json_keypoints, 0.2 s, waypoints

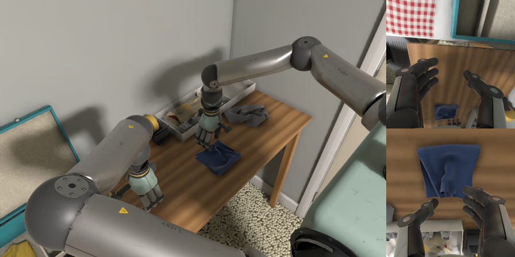R 615 -170 80, -1 0 -100, -5 100 0, 49, tips 0 -34 145, 23 32 147, 0 32 146, -23 33 147. L 560 194 134, 7 0 -100, 100 2 7, 49, tips 0 34 145, 23 -33 147, 0 -32 147, -23 -33 147. Base. Camera 96 406 886, 53 -49 -69, -70 -72 -3
{"right": {"points": [615.9, -169.8, 200.3, 616.5, -204.4, 80.4, 612.9, -136.0, 80.2], "thumb": [0.0, -34.0, 144.7], "index": [23.0, 32.0, 146.7], "middle": [0.0, 32.2, 146.4], "ring": [-23.0, 32.5, 146.7]}, "left": {"points": [551.0, 193.8, 253.9, 594.2, 194.8, 136.8, 525.6, 193.4, 131.7], "thumb": [0.0, 34.1, 145.0], "index": [23.0, -32.5, 146.7], "middle": [0.0, -32.4, 146.8], "ring": [-23.0, -32.6, 146.6]}, "base": [0.0, 0.0, 0.000]}

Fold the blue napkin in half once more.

{"right": {"points": [616.1, -169.6, 200.5, 615.6, -204.8, 80.6, 613.8, -135.3, 80.4], "thumb": [0.0, -34.2, 144.7], "index": [23.0, 32.2, 146.7], "middle": [0.0, 31.9, 146.4], "ring": [-23.0, 31.6, 146.8]}, "left": {"points": [551.2, 194.1, 253.9, 594.5, 195.2, 136.8, 525.2, 193.7, 131.7], "thumb": [0.0, 35.2, 145.1], "index": [23.0, -32.8, 146.7], "middle": [0.0, -32.7, 146.8], "ring": [-23.0, -32.9, 146.6]}, "base": [0.3, 0.0, 0.000]}
